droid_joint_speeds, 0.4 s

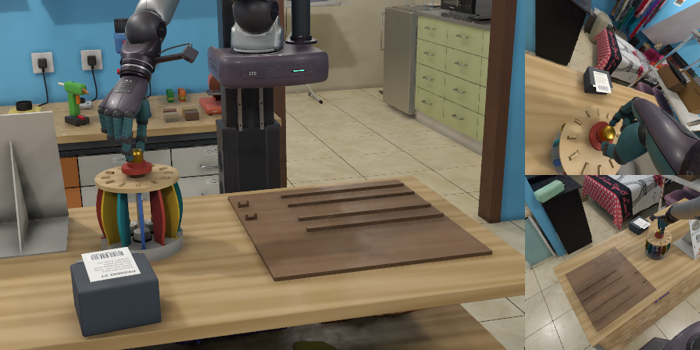R joints 36 50 3 77 4 16 -9, 620 -353 191, 0 0 -100, 87 -49 0, 19, tips 15 23 124, 15 68 125, 6 45 69, -10 41 62, -22 41 56. Torso joints 830. Base. Camera 1966 -395 561, -93 20 -30, 21 98 -3

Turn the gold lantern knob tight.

[0.00, 0.00, 0.00, 0.00, 0.00, 0.00, 0.00, 0.88, 0.000, 0.012, 0.000, -0.001, -0.010, 0.000, 0.000, -0.002, 0.008, 0.000, 0.000, 0.005, 0.001, -0.002, 0.006, 0.000, 0.000, 0.000, 0.000]
